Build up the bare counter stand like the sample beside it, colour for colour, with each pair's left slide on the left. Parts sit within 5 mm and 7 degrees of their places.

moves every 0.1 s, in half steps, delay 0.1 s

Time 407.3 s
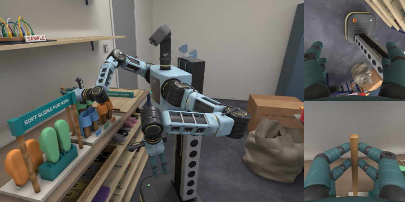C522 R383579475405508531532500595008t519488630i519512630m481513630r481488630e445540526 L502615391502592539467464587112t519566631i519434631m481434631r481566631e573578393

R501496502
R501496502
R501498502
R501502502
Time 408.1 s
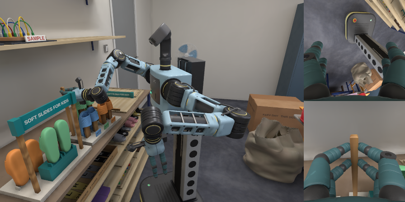C522 R383579475405508532532500595008t519488630i519512630m481513630r481488630e445540525 L502615391502592539467464587112t519566631i519434631m481434631r481566631e573578393

hold
R499502503
R495500503
hold
R496500502
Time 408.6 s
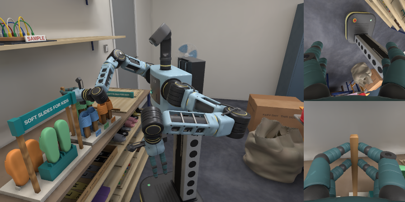C522 R382579475405508532532500595008t519488630i519512630m481513630r481488630e445540526 L502615391502592539467464587112t519566631i519434631m481434631r481566631e573578393

R500498504
hold
hold
R501496506
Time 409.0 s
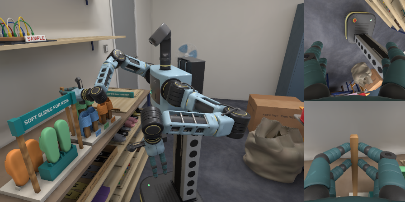C522 R382579475405508531532500595008t519488630i519512630m481512630r481488630e445540526 L502615391502592539467464587112t519566631i519434631m481434631r481566631e573578393

R501498506
R501500506
R502502504
R502504504
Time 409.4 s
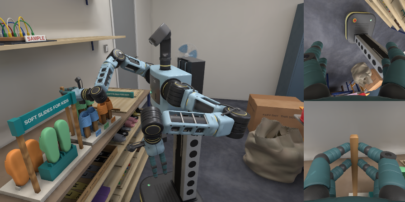C522 R382579475405508531532500595008t519488630i519512630m481513630r481488630e445540526 L502615391502592539467464587112t519566631i519434631m481434631r481566631e573578393

hold
R501506502
hold
R501504502
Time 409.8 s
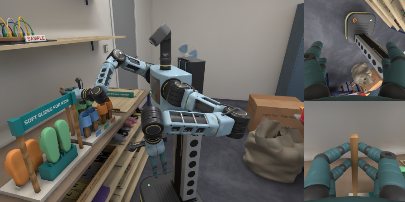C522 R382579475405508532532500595008t519488630i519512630m481513630r481488630e444540526 L503615391502592539467464587112t519566631i519434631m481434631r481566631e573578393

R499502503
R500500504
hold
R503498505
R504498507
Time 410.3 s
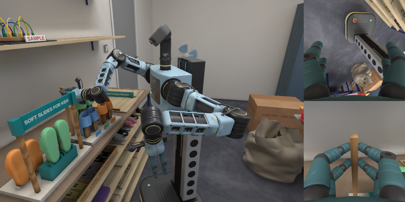C522 R381579476405508532532500595008t519488630i519512630m481512630r481488630e444540526 L502615391502592539467464587112t519566631i519434631m481434631r481566631e573578393

R506498506
R506496503
hold
R505500502
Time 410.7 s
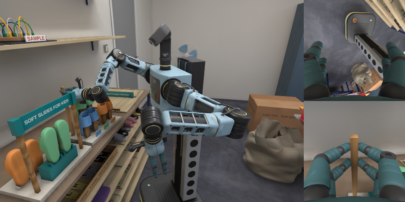C522 R382579476405508531532500595008t519488630i519512630m481512630r481488630e444540527 L502615391502592539467464587112t519566631i519434631m481434631r481566631e573578393

R504502503
R502504504
R502506504
Ri501483492m501482492r501518491
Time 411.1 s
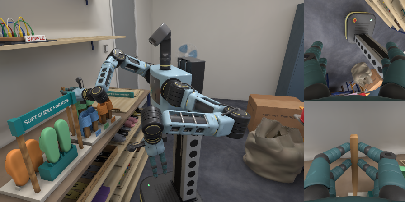C522 R382579476405508531532500595008t519488630i519512630m481512630r481488630e445540526 L502615391502592539467464587112t519566631i519434631m481434631r481566631e573578393

hold
R497504504
R499502503
R501500502
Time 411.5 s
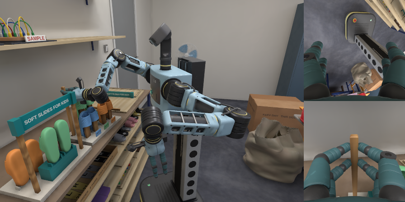C522 R383579476405508532532500595008t519488630i519512630m481512630r481488630e444540526 L503615391502592539467464587112t519566631i519434631m481434631r481566631e573578393

hold
R503498501
R504498500
R505498502
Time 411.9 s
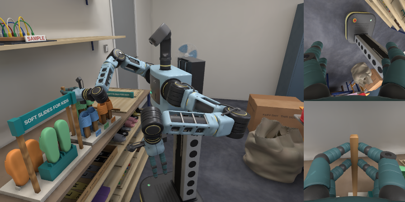C522 R382579476405508531532500595008t519488630i519512630m481512630r481488630e445540526 L502615391502592539467464587112t519566631i519434631m481434631r481566631e573578393

R504496500
hold
R503500501
hold
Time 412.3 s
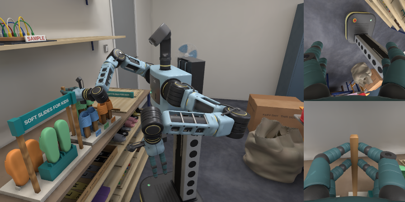C522 R383579475405508531532500595008t519488630i519512630m481512630r481488630e445540526 L502615391502592539467464587112t519566631i519434631m481434631r481566631e573578393

R502504504i501482492m501482492r501518492
R502506504i501482492m501482492r501518492
Ri501482492m501482492r501518492
Ri501483492m501482492r501518492
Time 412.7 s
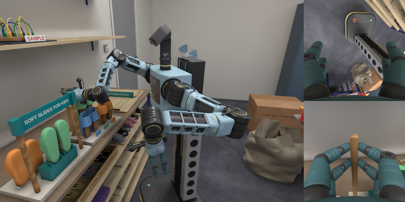C522 R383579475405508531532500595008t519488630i519512630m481512630r481488630e445540526 L502615391502592539467464587112t519566631i519434631m481434631r481566631e573578393

R497504504i501483492m501482492r501519491
R496502502
R497500499i501483492m501482492r501518491
Ri501482492m501482492r501518491
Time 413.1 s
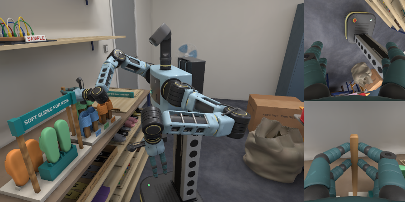C522 R383579475405508532532500595008t519488630i519512630m481512630r481488630e445540526 L502615391502592539467464587112t519566631i519434631m481434631r481566631e573578393

R500498500i501483492m501482492r501518492
R500498500t499511496i501483492m501482492r501518492
Ri501483492m501482492r501518492
R498496501i501483492m501482492r501518492
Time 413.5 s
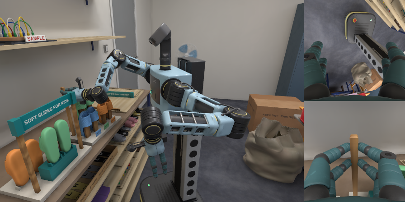C522 R383579475405508532532500595008t518487631i519512630m481513630r481488630e445540525 L502615391502592539467464587112t519566631i519434631m481434631r481566631e573578393

R499498503i501483492m501482492r501518492
R501500502i501483492m501482492r501518492
R502502504i501483492m501482492r501518492
R502504504i501483492m501482492r501518492
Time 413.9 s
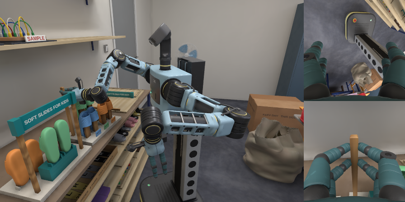C522 R382579475405508532532500595008t518488631i519512630m481512630r481488630e445540525 L502615391502592539467464587112t519566631i519434631m481434631r481566631e573578393

R502506504i501483492m501482492r501518491
hold
hold
hold
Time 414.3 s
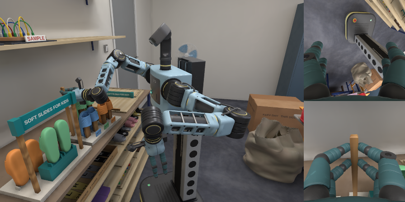C522 R382579475405508532532500595008t518488631i519512630m481512630r481488630e445540525 L503615391502592539467464587112t519566631i519434631m481434631r481566631e573578393

R496502502
hold
R498500501
R496498502
R499498503
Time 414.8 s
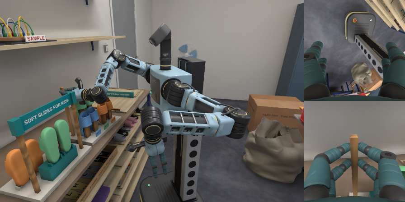C522 R382579475405508532532500595008t518488631i519512630m481513630r481488630e445541525 L502615391502592539467464587112t519566631i519434631m481434631r481566631e573578393

R500498504
R501496506
R499498507
R501500506
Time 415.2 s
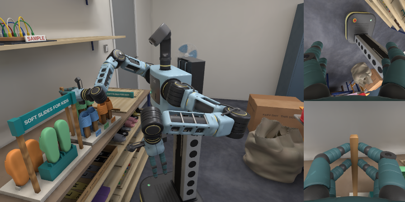C522 R382579475405508531532500595008t518488631i519512630m481513630r481488630e445540526 L502615391502592539467464587112t519566631i519434631m481434631r481566631e573578393

R500502504
R502504504
R502504504
R502506504
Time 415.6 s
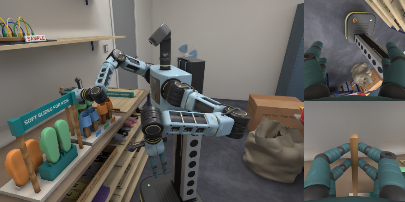C522 R381579475405508532532500595008t518488631i519512630m481513630r481488630e445540526 L502615391502592539467464587112t519566631i519434631m481434631r481566631e573578393

R501506502
R502504499
R498502501
R497500504
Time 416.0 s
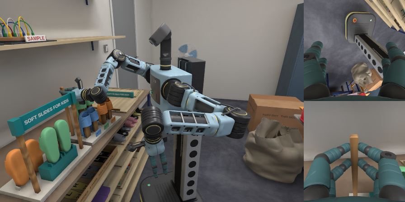C522 R382579475405508532532500595008t518488631i519512630m481513630r481488630e445541525 L503615391502592539467464587112t519566631i519434631m481434631r481566631e573578393

hold
R501498506
R504498507
hold
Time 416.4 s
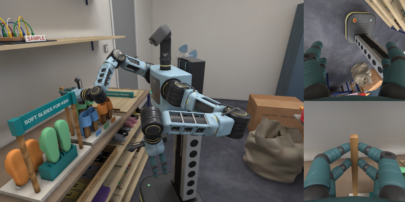C522 R381579475405508531532500595008t518488631i519512630m481513630r481488630e444540526 L502615391502592539467464587112t519566631i519434631m481434631r481566631e573578393

R504496507
hold
R503500505
R502502504
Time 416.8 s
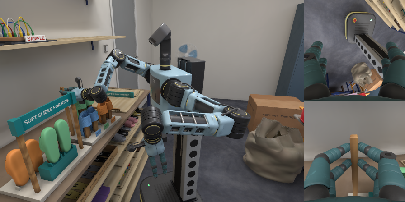C522 R381579476405508531532500595008t518488631i519512630m481513630r481488630e444540527 L502615391502592539467464587112t519566631i519434631m481434631r481566631e573578393

R502504504
R502506504
R501506502
hold
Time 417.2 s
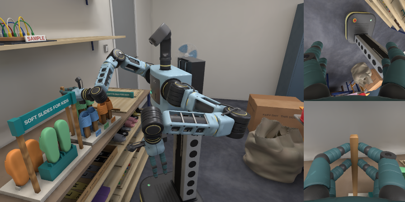C522 R382579476405508532532500595008t518488631i519512630m481513630r481488630e444540526 L503615391502592539467464587112t519566631i519434631m481434631r481566631e573578393

R498502501
R499500503
R500500504
R503500505
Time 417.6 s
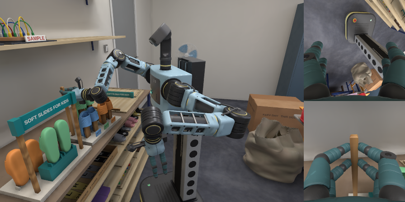C522 R381579476405508532532500595008t518488631i519512630m481513630r481488630e444540526 L502615391502592539467464587112t519566631i519434631m481434631r481566631e573578393

R506498506
R507498505
R506496503
R506496503
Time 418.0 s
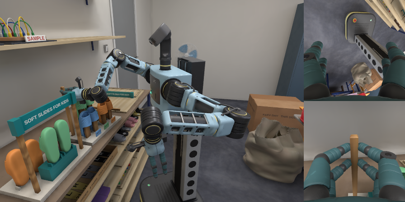C522 R382579476405508531532500595008t518488631i519512630m481512630r481488630e444540527 L502615391502592539467464587112t519566631i519434631m481434631r481566631e573578393

hold
R504500503
R502502504
R502504504
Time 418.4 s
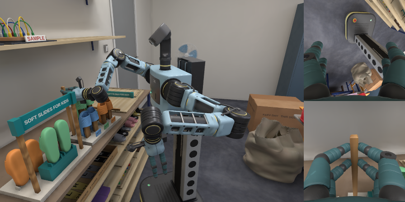C522 R382579476405508531532500595008t518488631i519512630m481513630r481488630e444539527 L502615391502592539467464587112t519566631i519434631m481434631r481566631e573578393

R502506504
hold
R499506503
hold
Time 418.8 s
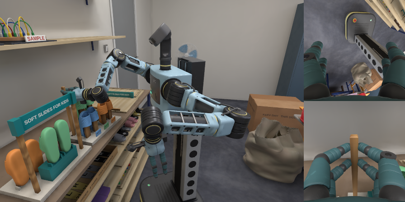C522 R383579476405508532532500595008t518488631i519512630m481513630r481488630e444540527 L503615391502592539467464587112t519566631i519434631m481434631r481566631e573578393

R498502501
R503500501
hold
R504498500t501511495r500518492
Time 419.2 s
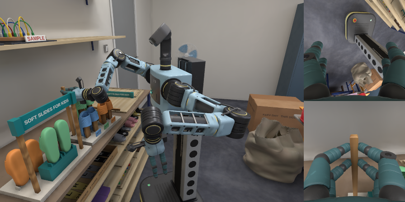C522 R382579476405508532532500595008t518488631i519512630m481513630r481488630e444540527 L502615391502592539467464587112t519566631i519434631m481434631r481566631e573578393

R505498502
hold
R505496502
R504498500
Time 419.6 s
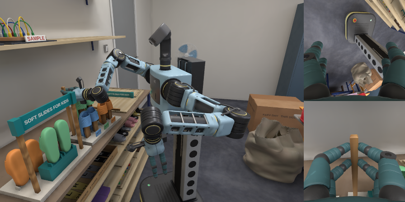C522 R383579476405508531532500595008t519488630i519512630m481513630r481488630e445539527 L502615391502592539467464587112t519566631i519434631m481434631r481566631e573578393

hold
R504502503
R502504504
R502504504
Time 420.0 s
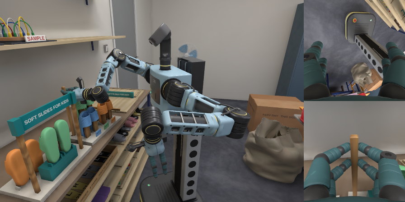C522 R383579476405508531532500595008t519488630i519512630m481512630r481488630e445539526 L502615391502592539467464587112t519566631i519434631m481434631r481566631e573578393

hold
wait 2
R499498503
R502496504
hold
